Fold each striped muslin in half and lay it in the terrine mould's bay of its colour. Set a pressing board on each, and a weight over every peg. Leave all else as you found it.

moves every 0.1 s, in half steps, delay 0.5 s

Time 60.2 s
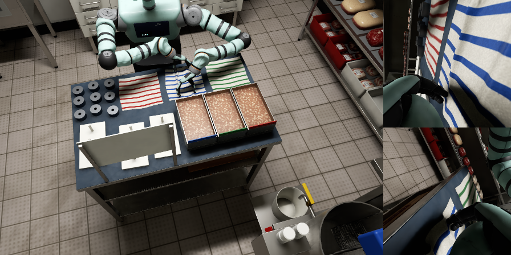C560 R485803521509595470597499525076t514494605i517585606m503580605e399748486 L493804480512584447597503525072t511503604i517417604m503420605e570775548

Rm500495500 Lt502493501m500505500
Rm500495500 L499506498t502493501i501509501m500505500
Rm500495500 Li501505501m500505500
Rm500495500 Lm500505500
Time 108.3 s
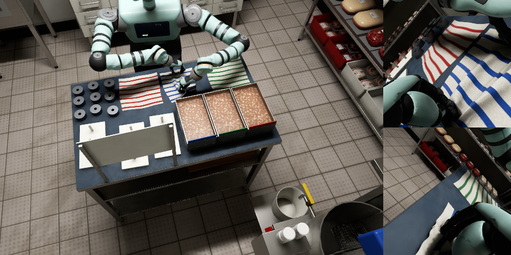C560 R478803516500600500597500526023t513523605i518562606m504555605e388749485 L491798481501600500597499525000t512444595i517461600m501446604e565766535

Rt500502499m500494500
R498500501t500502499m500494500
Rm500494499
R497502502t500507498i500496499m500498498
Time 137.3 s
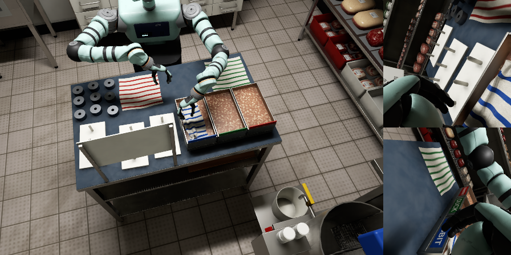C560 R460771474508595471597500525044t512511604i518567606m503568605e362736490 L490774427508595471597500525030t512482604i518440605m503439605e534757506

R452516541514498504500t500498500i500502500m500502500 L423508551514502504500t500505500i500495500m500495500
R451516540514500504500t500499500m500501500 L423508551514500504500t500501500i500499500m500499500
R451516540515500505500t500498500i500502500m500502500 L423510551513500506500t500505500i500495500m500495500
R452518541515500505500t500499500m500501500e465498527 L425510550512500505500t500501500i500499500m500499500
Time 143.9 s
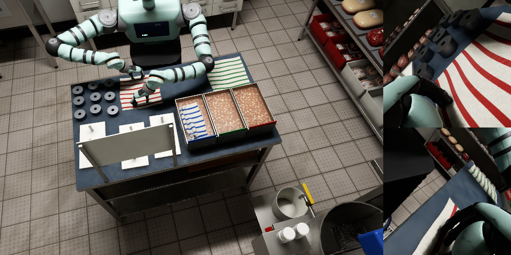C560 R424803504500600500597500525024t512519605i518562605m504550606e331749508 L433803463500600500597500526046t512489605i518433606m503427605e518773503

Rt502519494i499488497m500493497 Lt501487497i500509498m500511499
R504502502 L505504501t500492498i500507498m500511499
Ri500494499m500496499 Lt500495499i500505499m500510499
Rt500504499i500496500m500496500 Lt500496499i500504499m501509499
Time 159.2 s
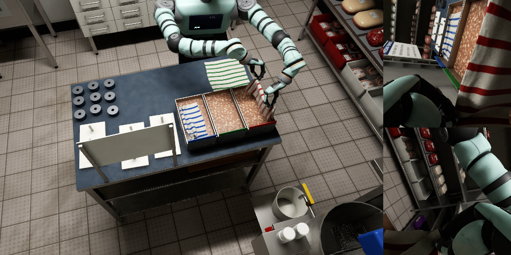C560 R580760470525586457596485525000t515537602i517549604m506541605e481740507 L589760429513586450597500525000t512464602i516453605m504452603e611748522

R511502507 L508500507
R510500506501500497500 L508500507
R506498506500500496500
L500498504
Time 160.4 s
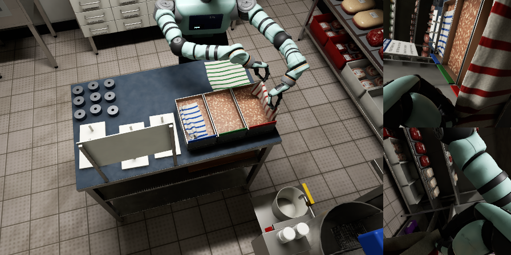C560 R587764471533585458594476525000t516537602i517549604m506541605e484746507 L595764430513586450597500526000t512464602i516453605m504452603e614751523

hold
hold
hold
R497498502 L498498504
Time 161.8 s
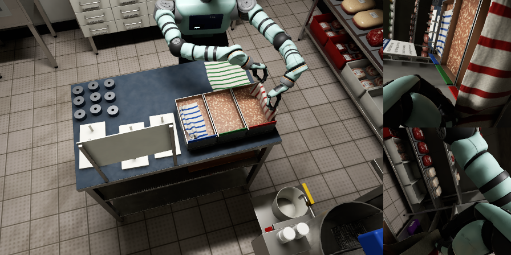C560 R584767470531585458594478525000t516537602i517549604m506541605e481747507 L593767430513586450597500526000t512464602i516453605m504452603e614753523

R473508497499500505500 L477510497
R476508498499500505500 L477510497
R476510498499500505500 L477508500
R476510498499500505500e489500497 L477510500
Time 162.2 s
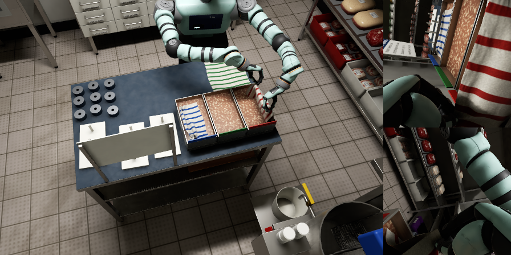C560 R579769469528586457595481525000t516537602i517549604m506541605e478747506 L589769429513585450597500526000t512464602i516453605m504452603e613754523

R476510498499500505500 L478510499
R477510497499500505500 L480510498
R478512499499500505500 L481512499
R480512498499500505500 L481514499
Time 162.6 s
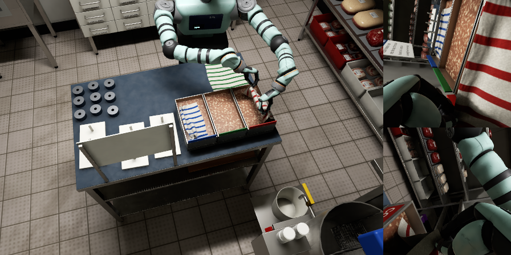C560 R573772468525587457596485525000t516537602i517549604m506541605e473748505 L584772427513586450597500526000t512464602i516453605m504452603e611756522

R480514498499500505500 L483514498
R481514499499500505500 L484514500
R481514499499500505500 L484514500
R483512498499500505500 L484512500
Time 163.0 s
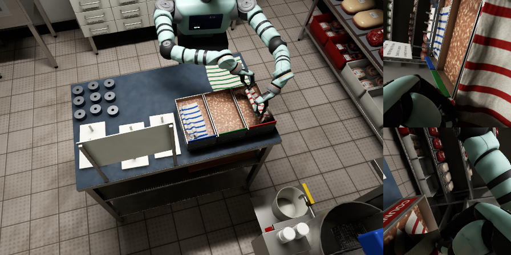C560 R569775467522587456596489525000t516537602i517549604m506541605e471748504 L580775426513586450597500526000t512464602i516453605m504452603e609757521

R484512500 L484512500
R487512501499500503500 L487512501
R487512501499500503500 L488512500
R488512500498500504500 L488512500
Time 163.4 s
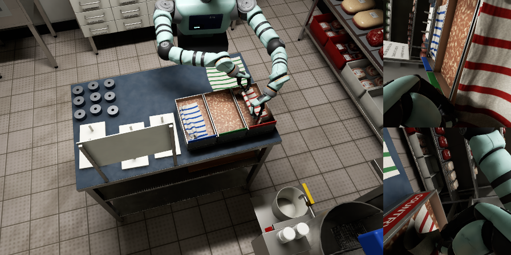C560 R565779465517587455597494525000t516537602i517549604m506541605e467749504 L576779425513586450597500526000t512464602i516453605m504452603e607760520

R488512500499500505500 L489512502
R489510502 L489510502
R492508502 L492508502
R494504501498500501500 L495504503
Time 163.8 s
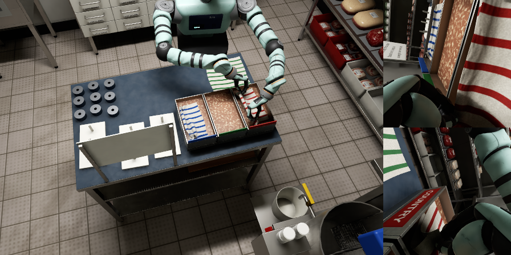C560 R562782465515588454597496525000t516537602i517549604m506541605e466750504 L574782425513586450597500526000t512464602i516453605m504452603e606761520

R494502501499500503500 L495500503
L497498502
hold
hold
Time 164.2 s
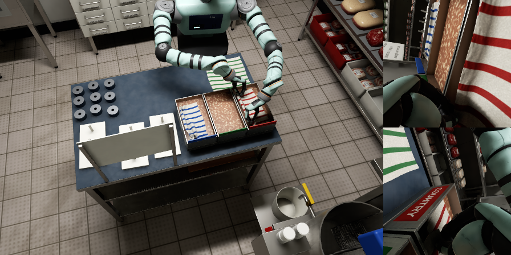C560 R560786464513588454597499525000t516537602i517549604m506541605e464752503 L572786424513586450597500526000t512464602i516453605m504452603e604763519

hold
hold
L500496504
R500496504
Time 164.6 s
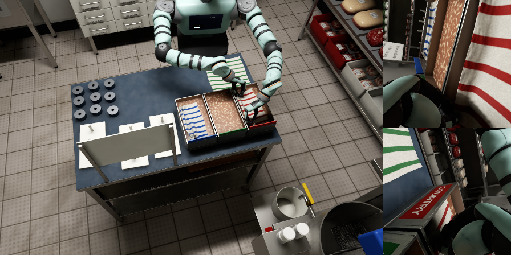C560 R559786464512588453597500525000t516537602i517549604m506541605e464752503 L571786424513586450597500526000t512464602i516453605m504452603e604763519

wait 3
R498500504 L499500505
R499502503t499511495 L500502504
Rt499506497i500495498m498497497 Lt502493497i501508497m500500501
R500498504t498498501i500499500m499502499 L500496504t501502500i501501499m500498501
R500496504t497487502i500507501m499514500 L500496504t500512502i501492501m500493502
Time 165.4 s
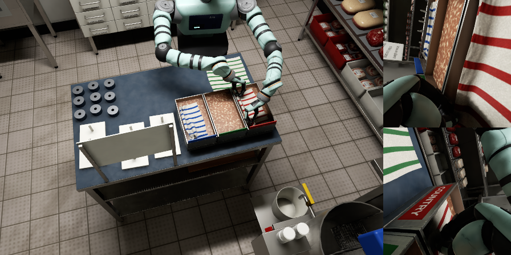C560 R560786464512588453597500525000t516537602i517549604m506541605e465752503 L572786424513586450597500526000t512464602i516453605m504452603e604763519

R500494504t497485502i500507501m499516500 L502494503t500513502i501490500
R499492503i500506501 L500492504i500492501
R499492503t499495501m500505501 L498492504i500497500
R499492503m500500501 L498492504
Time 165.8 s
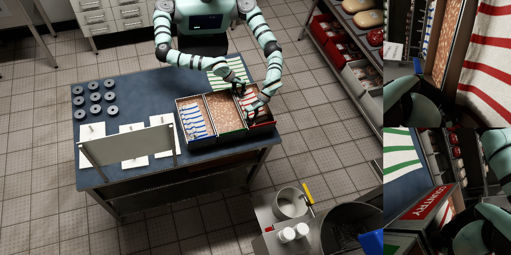C560 R560787464512588453597500525000t515537602i517549604m504541605e465752503 L572787424513586450597500526000t513465602i517453605m504451604e605764520

R498492504 L498490504
R497492502
hold
hold
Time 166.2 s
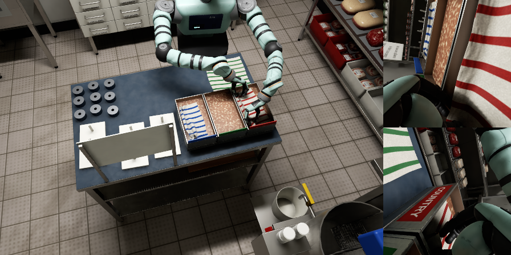C560 R560787464512588453597500525019t512523604i517555605m503556605e465752503 L572787424513585450597500526019t513476604i518444605m504445605e605764520

hold
R499494503 L498494504
R499492505m500501500 L499490505m500499500
R499486505499500498500 L499484505
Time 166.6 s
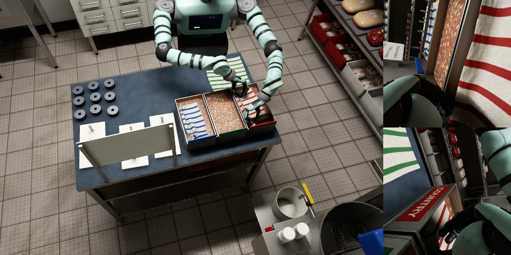C560 R560786464512588453597500525020t512523605i517556605m503555606e465751503 L572786424513585450597500526020t513477604i518445605m504445605e605763520

R499480505t501499500i500501500 L499478505i500499500m500499500
R497476506 L498476508502500499500
R498474508t500498500i500502500m500502500 L498474508t500502500i500497500m500498500
R500470512503500501500 L500470512503500501500i500498500
R502468515504500500500i500502500 L500468516505500501500t500503500i500498500m500498500
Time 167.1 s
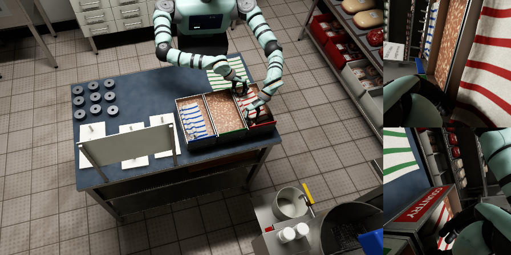C560 R560785465512588453597500525020t512523605i517556605m503556606e465751503 L572785425513585450597500526020t513477604i518445605m504444605e605763520

R505466520505500501500t500497500i500503500m500503500 L502466520505500501500t500503500i500497500m500497500
R507466524508500502500t500498500i500502500m500502500 L503464521507500500500
R505466525508500502500t500495500i500504500m500505500 L504464523508500502500t500504500i500496500m500496500
R505464525508500502500t500498500i500501500m500501500 L502466524508500502500t500503500i500498500m500498500
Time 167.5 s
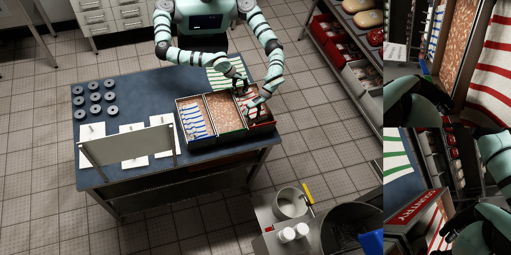C560 R560780466513588453597500525023t513521605i517557605m503557606e465749503 L572780425513586451597500526023t513478604i518443605m503443605e605760519

R507464524508500502500t500495500i500505500m500505500e515474505 L503466526508500502500t500505500i500495500m500495500
R507466524508500502500t500499500i500501500m500501500 L505464525508500502500t500502500i500498500m500498500
R504470523508500502500t500495500i500505500m500505500 L503468521508502502500t500505500i500496500m500495500
R503474521505500501500t500498500i500501500m500501500 L501474518508500502500t500502500i500498500m500498500
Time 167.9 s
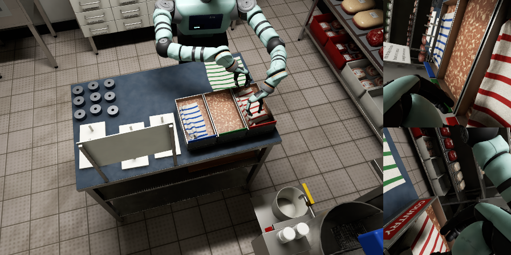C560 R562772471511590459597500525029t512518605i517560605m503561606e467743504 L573772430512589456597500526030t513482604i518439605m503439605e607756520

R502480515504500500500t500496500i500504500m500504500 L501480513t500504500i500497500m500497500
R501486509 L501486509503500501500
L499492505
hold
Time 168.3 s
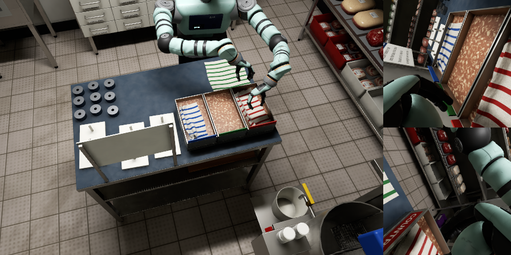C560 R564766476509593464597500525036t512515605i518564605m503564606e469737505 L575766435510592461597500525038t513486604i518435605m503435606e608752520

hold
R498496504
hold
R495498507501500502500t501499500 L496498509e502496499
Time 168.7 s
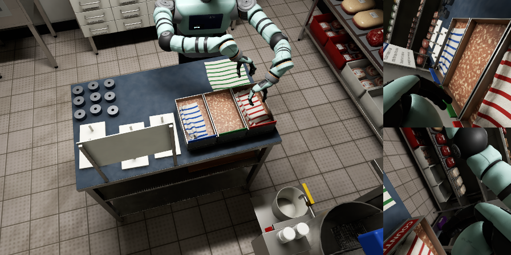C560 R564763477509594466597500525043t512512605i518567605m503568606e470736506 L575763436509593464597500526044t512489604i518433605m503432606e609750521

R493500516503500501500 L494500517502500499500
R489502529504500500500t500498500i500501500m500501500 L490502531504500500500t500501500i500499500m500499500
R483506547505500501500 L481506548508500502500
R477510564509500504500t500498500i500502500m500502500 L474510563509500504500t500502500i500498500m500498500
R474512575511500503500 L471512574511500503500
R471512579513500502500t500498500i500502500m500502500 L470512580514502504500t500502500i500498500m500498500
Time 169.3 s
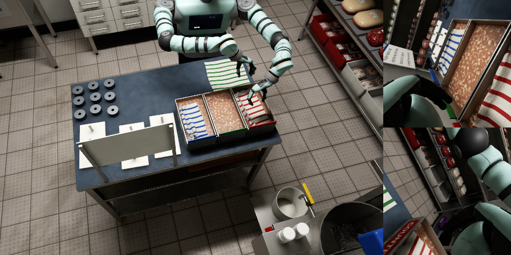C560 R564763479509594467597500525045t513511605i518568605m503568606e470735506 L574763438510593465597500525045t512490604i518432605m503432606e610750521

R471514581514498504500 L468514581514502504500
R472516580514498504500t500498500i500502500m500502500e476490502 L469516578514500504500t500502500i500498500m500498500
R472516580514500504500e479490503 L469516578514500504500
R473518578515500505500i500502500 L470518577514500504500i500498500m500498500
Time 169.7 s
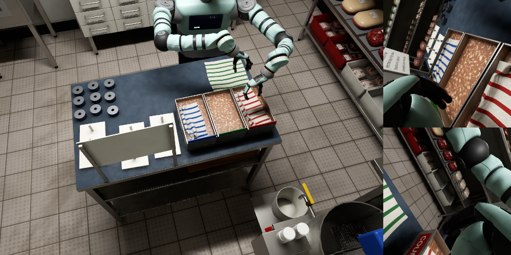C560 R560766492507596473597500525048t513509605i518569605m503570606e463735505 L570766451508595470597500526048t512491604i518431605m503430606e619754526

R475524572515500505500 L473524573516500504500
R476530567514500504500 L472532567516500504500
R478536561514500504500 L473538562516500504500
R479542556514498504500 L477540557516502504500
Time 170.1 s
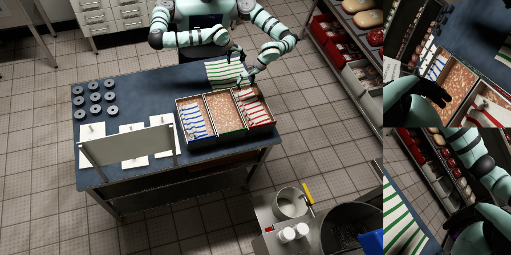C560 R554770510505598482597500525052t513507605i518571605m503572606e457732506 L563770468506598479597500525052t512493604i518429605m503428605e626756532

R482544549514498504500 L481542550515502505500
R486546540511500503500 L485544541511500503500
R489546529 L487546530507500500500
R491544521503500501500 L491546521
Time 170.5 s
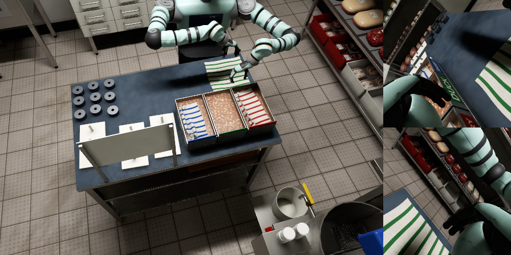C560 R549776523502600491597500525053t513507605i518573605m503572606e455733506 L558776482503599489597500526053t512493604i518428605m503427605e630757536

R495544515 L494542513
R496538509 L496538509
R496532505 L499532505501500502500
R498524504 L498524504
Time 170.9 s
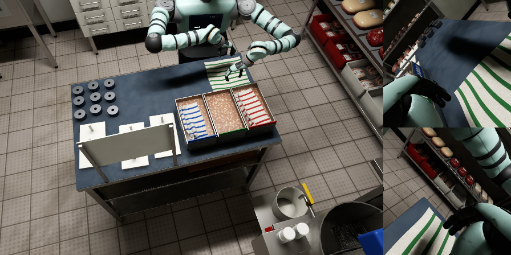C560 R546787533500600499597500525053t513507605i518573605m503572606e454738505 L554787492501600498597500525053t512493604i518428605m503427605e632762539

R499520503 L497518502
R499514503 L498514501
R498506501 L498506501
R497502502 L499502503
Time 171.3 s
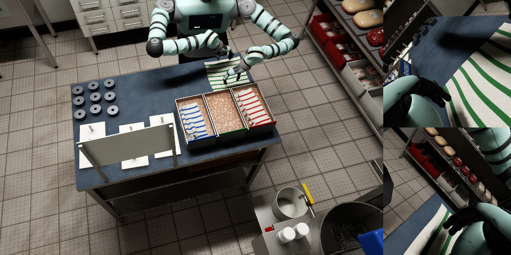C560 R545797536500600500597500526053t513507605i518573605m503572606e454745504 L553797495500600499597500525053t512493604i518428605m503427605e633768541

hold
hold
hold
hold
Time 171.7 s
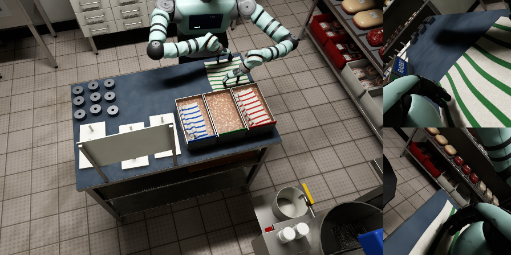C560 R545801536500600500597500526053t513507605i518573605m503572606e455749504 L553801495500600500597500525053t512493604i518428605m503427605e633772542

hold
R498498501 L498496501
hold
L498498501
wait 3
R499498503 L498498501
R499500503 L498500501
R498502501 L498502501
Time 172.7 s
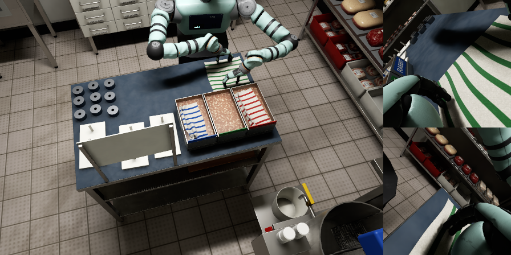C560 R545802536500600500597500526053t513507605i518573605m503572606e454749504 L553802495500600500597500525053t512493604i518428605m503427605e633772542

R498500501 L499502503
L498502504
R499500503 L497502502
L498504501
L499504503
R498500501 L498506501
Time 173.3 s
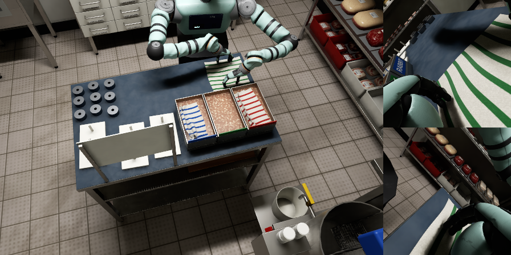C560 R545802536500600500597500526053t513507605i518573605m503572606e455750504 L553803495500600500597500525053t512493604i518428605m503427605e633772542

Lt501501500
R498500501
R498500501 L501504502
R498500501
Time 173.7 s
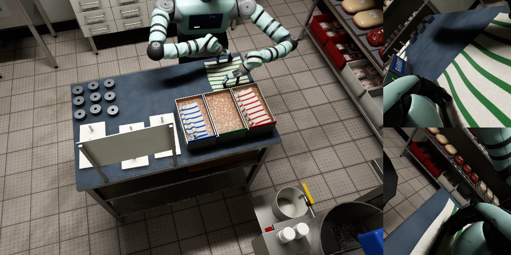C560 R545803536500600500597500526053t513507605i518573605m503572606e455750503 L553803495500600500597501525053t512493604i518428605m503428605e633773543

hold
R498500501 Lm501499501
Rt500501500i500498500m500497500 Lt501497500i500503500m501502500
R498502501t500504500i500495500m500495500 L498502501t501495500i500505500m500505500
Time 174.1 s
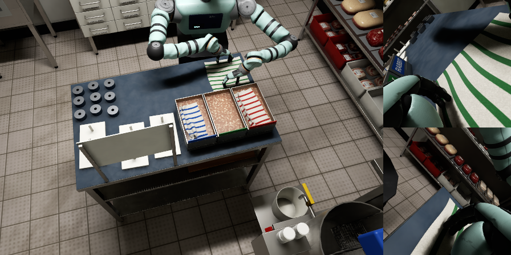C560 R545803536500600500597500526053t513507605i518573605m503572606e455750503 L553803495500600499597501525053t512494604i518428605m503428605e633773543

Li500505500
Ri500495500 L499504503t500494500i500505500
R498500501i500495500m501500500 Li500505500m500505500
Ri500495500 Li500505500
R498502501t500498500i500495500 Li500505500
Ri500495500 Li500505500m500505500
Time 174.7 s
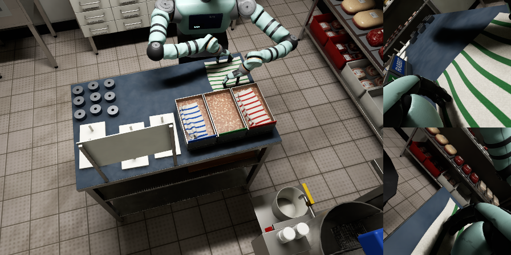C560 R545803536500600500597500526051t513507605i518569605m503572605e455751503 L553803495500600499597501525051t512493604i518430605m503429605e632773542

Ri500494500 Lt501495500i500505500
Lt501499500m500505500
Ri500493500m499500500 Li500501500m500505500
Rt500506500i500494499m499498500 Lm500505500
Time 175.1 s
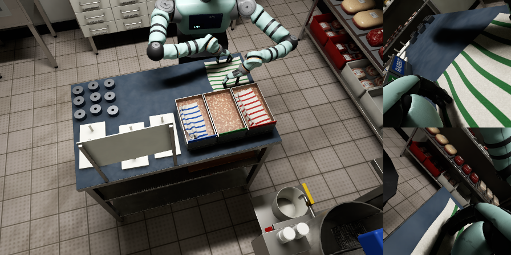C560 R545803536500600500597500526047t513508605i518564605m504572605e455751503 L553803495499600499597501525048t512492604i518432605m503430605e633773543

Rt501514498i500489497m500495499 L500504500501500497500
Rt501520497i500485496m500492499 Lt501495500i500503500m501501500
Rt501520497i500487497m500492499 Lt501487499i500508499m501504499
Rt501517497i500491498m500493499 Lt501480497i500512498m500506499
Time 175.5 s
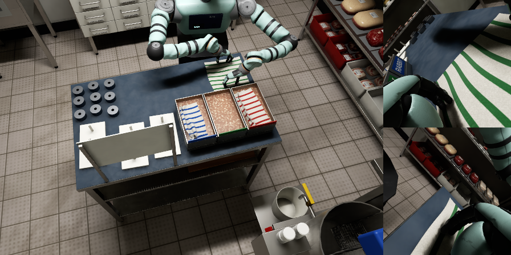C560 R545803536500600500597499526047t513507605i518562606m504572605e455751503 L553803495499600499597501525046t512492604i518433605m503433605e633773543

Rt501512497i499492498m500492499 Lt501481497i499514498m500507499
Rt501508498i499494499m500492499 Lt501485497i499515498m500507499
R498500501t500506498i500495499m500493499 Lt501491498i499514497m500507499
R499498503t499491504i501508504m500501502 L498498501500500500500t500493498i500513497m500506499
Rt499495504i501504504m500498502 Lt500494499i500510498m500506500
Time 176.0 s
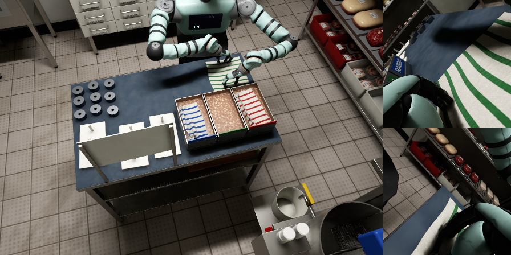C560 R545804536500600500597500526018t513525603i518547602m503564604e455751503 L553803495500600500597500525037t513485604i518434605m504436605e632773542

Rt499497503i500502503 L499496503t500495499i500506499m500505500
Rt500502501i500498501m500496501 Lt500495499i500505500m500505500
Rt500504500i500496499m500495500 Lt500494498i500506499m500504499
Rt500505500i500495499m500495500 Lt500493497i500507498m500504499
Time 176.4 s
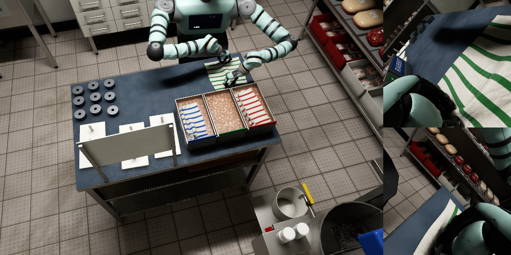C560 R545804536500600500597500526004t514533601i517542602m503557603e455751503 L553803495500600500597500525011t514468601i517445604m504444604e632773542

Rm500499500 Lt501492497i500508497m500504499
R496502500i500498500m500498500 Lt501491497m500503500
R496500500t500497499i500508500m500494499 L498496501i499509497
R496498500m500493499 L498494501m500502500
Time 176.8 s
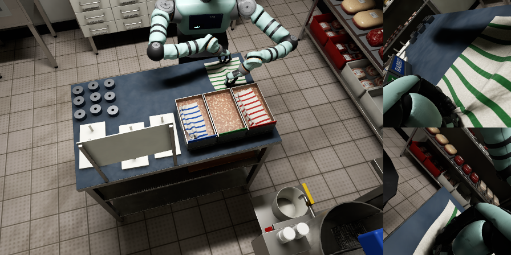C560 R545803536500600500597500526007t513529605i518543605m503555606e455751503 L553803495499600500597501525000t514465601i517453603m504451603e632773542

R498494501t500497500m500493499 L498494501t500490496i499510496m500502499
R499490503 L498492501i499511496m500502499
R499488503t500495500i500506500m500505500 L499492503
R498488501t500498500i500503500m500504500 L498492504m500502500
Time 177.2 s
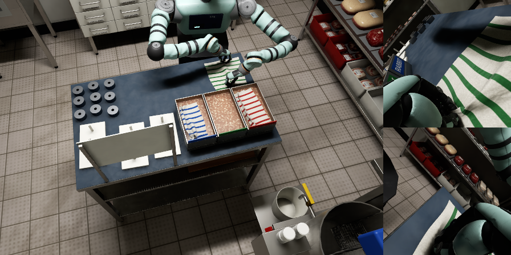C560 R545803536500600500597500526003t513532605i518541605m503555606e455751503 L553803495499600500597501525000t514464601i518453604m504455603e632773542

R498490501t500495500i500505500m500507500 L497490502t501489496
Ri500504500 L498490501
R498496501t500494500i500506500m500506500 L498490501i500511496
Ri500505500m500505500 L498490501t501488495m500502499
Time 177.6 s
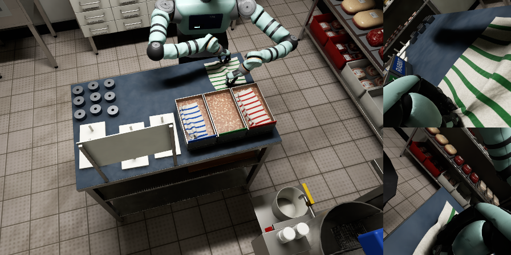C560 R545802536500600500597500526006t513529604i518549605m503547605e455750503 L553803494500600500597500525000t514464602i517453604m503456603e632772542

R499496503t500495500i500505500m500505500 L499492503i500512495
Rt500495500i500505500m500506500 L499492503m500503499
Rt500495500i500504500 L498490501
Rt500491500i500508500m500508500 L498492501
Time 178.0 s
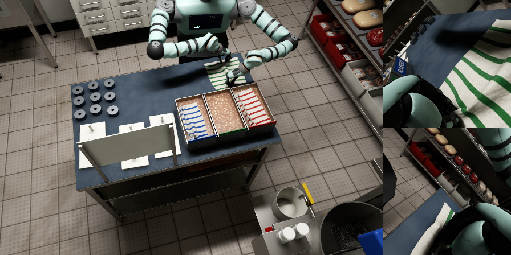C560 R545801536500600500597500526017t513524604i518554605m503554605e455749504 L553801495499600500597501525000t513465602i517453605m503457603e632772542

R498498501 Lt501487495m501502499
L498496504
hold
Li499513495
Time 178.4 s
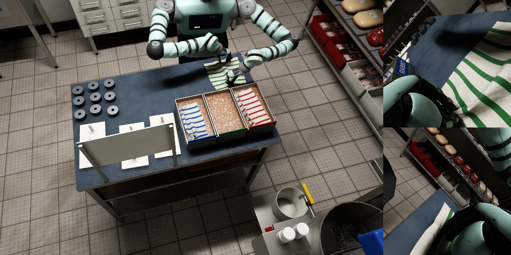C560 R545801536500600500597500526029t513519604i518561605m503560605e455748504 L553800495500600500597501525000t514465602i518454605m503457603e633771542

Lm500503499
Li498513495
hold
Lt500486494m500503499
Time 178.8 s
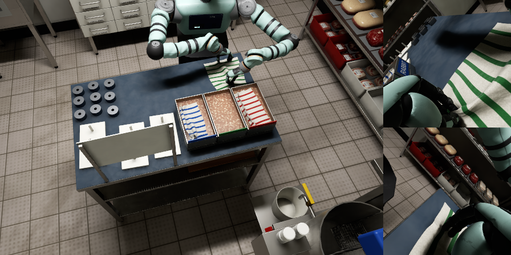C560 R545801535500600500597500526045t512510604i518568605m503568605e455748504 L553799495500600500597500525000t514464603i518453605m504457603e633770542

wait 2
R497498499 Li498513494
R496498498
R495498496
R494498494
R494498494
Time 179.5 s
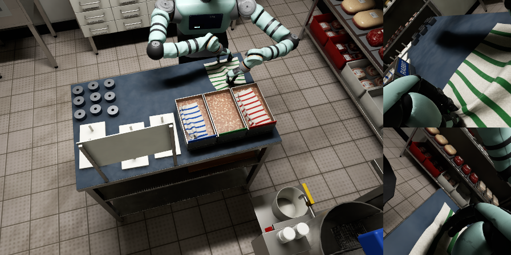C560 R545801535500600500597500526046t513510604i518568605m503568605e455748504 L553799495500600500597501525000t514464603i518454605m504458604e633770542

R494500494
R496504498
R498504501
R498502501
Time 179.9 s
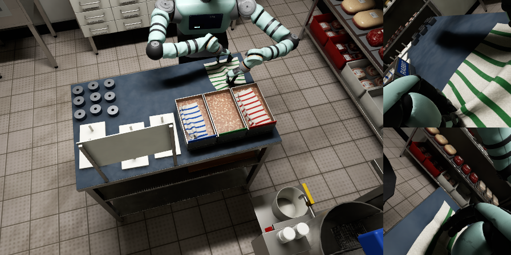C560 R544801534500600500597500526046t513510604i518568605m503568605e453749504 L553799495500600500597501525000t513464603i516454605m504458604e633770542

R498502501
hold
hold
hold
